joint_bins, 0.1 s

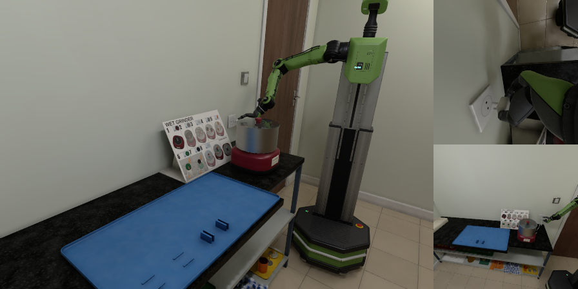R joints -48 69 95 -44 -75, 271 -648 153, 59 -79 -17, -20 6 -98, 19, tips 14 25 123, 15 74 125, 7 45 63, -10 43 55. Torso joints 880. Base. Camera 1826 -1 569, -84 -44 -33, -47 88 3

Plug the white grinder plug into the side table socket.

127 130 125 131 130 12 128 128 128 128 128 128 128 128 128 128 128 128 128 128 128 128
